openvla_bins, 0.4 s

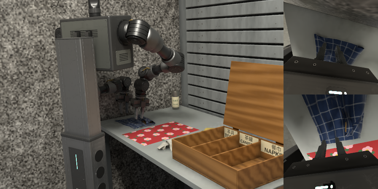R -18 142 2103, -8 96 26, 87 -6 49, 30. L -122 117 2273, -2 99 16, 87 -6 49, 30. Base. Camera 639, -6 -98 -21

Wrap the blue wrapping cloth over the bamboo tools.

99 138 114 134 132 118 69 96 137 111 135 130 118 69 128 128 128
